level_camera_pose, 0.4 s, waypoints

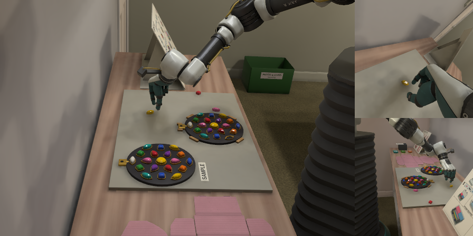R -36 649 1264, 1 100 0, -41 0 91, 13, tips 15 27 124, 15 67 126, 6 44 74, -10 40 66, -21 39 60. Base. Camera 1510, 3 49 87, 100 -6 0
R491662566501600500459500591013t500500500i500500500m500500500r500500500l500500500 B500500500

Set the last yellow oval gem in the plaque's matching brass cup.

R488662568500600500460500592013i501500500
